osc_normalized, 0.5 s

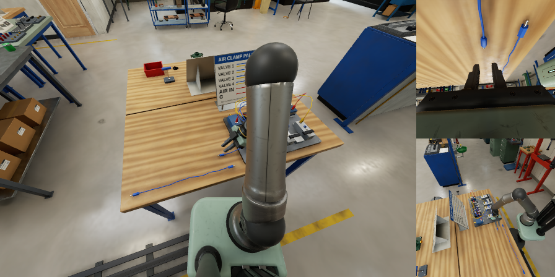R 390 61 82, -19 62 -76, -96 -28 1, 24. Base. Head 0 55. Camera 5 150 714, 57 0 -82, 0 -100 0

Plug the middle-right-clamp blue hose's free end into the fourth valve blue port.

[-0.002, 0.047, -0.141, 0.054, 0.018, -0.054, 0.57, 0.000, 0.000, 0.000, 0.000, 0.000]
